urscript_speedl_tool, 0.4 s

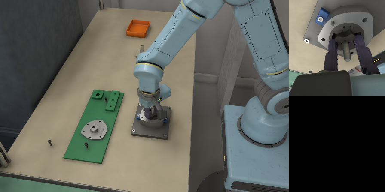R 15 674 635, 0 100 0, 81 0 59, 28. Camera 727, 0 68 73, 100 0 0

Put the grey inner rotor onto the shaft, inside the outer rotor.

speedl(in_tool([0.000, -0.003, -0.001, 0.01, 0.01, 0.00]), a=5)
rq_move(102)
